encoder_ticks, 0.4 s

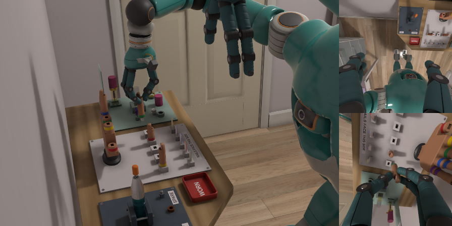R joints 109 89 -67 111 101 -90 30, 494 -296 926, 9 2 -100, 95 31 9, 8, tips 0 -13 145, 12 11 147, -12 12 147. L joints 163 64 -86 85 -48 114 -26, 417 139 1208, 0 0 -100, 0 -100 0, 126, tips 0 75 145, 12 -74 147, -12 -74 147. Torso joints 367. Base. Camera 668 794 1484, -20 -85 -49, -97 25 -5
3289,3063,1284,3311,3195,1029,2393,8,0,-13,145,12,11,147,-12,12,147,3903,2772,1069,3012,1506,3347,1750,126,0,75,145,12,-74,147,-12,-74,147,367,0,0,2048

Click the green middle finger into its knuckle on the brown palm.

3394,2937,1320,3143,3212,892,2384,0,0,-2,141,12,3,144,-12,3,143,3902,2773,1070,3013,1506,3346,1749,126,0,75,145,12,-74,147,-12,-74,147,366,0,0,2048
